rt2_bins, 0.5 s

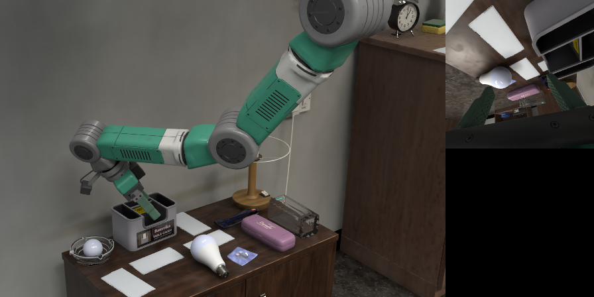R 459 121 557, -15 -56 -82, 96 -27 0, 84. Base. Camera -744 820 1269, 74 -56 -38, -60 -80 1

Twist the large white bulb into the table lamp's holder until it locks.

0 116 108 118 127 129 58 53 128 128 128
